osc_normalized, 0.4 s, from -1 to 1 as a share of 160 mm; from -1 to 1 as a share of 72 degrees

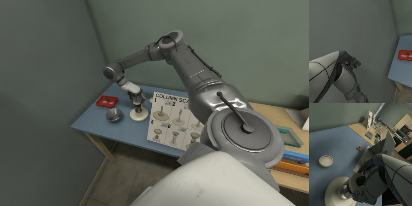R 583 -285 144, 0 -1 -100, -80 -60 0, 50, tips 13 17 134, 26 83 136, 7 83 135, -11 46 60. L 643 207 472, 0 0 -100, -100 0 0, 104, tips 9 10 133, 25 -112 135, 6 -113 135, -11 -113 131. Base. Head -39 44. Camera 120 -51 611, 55 -46 -70, -64 -77 0

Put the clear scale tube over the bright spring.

[0.004, -0.006, 0.007, -0.004, -0.002, -0.179, -0.01, -0.006, -0.108, 0.013, 0.008, 0.065, 0.007, 0.001, 0.058, 0.008, 0.000, 0.000, 0.000, -0.001, -0.007, 0.002, 0.000, 0.000, 0.000, -1.00, 0.000, 0.000, 0.000, 0.000, 0.000, 0.000, 0.000, 0.000, 0.000, 0.000, 0.000, 0.000, 0.000, 0.000, 0.000, 0.000, 0.000]
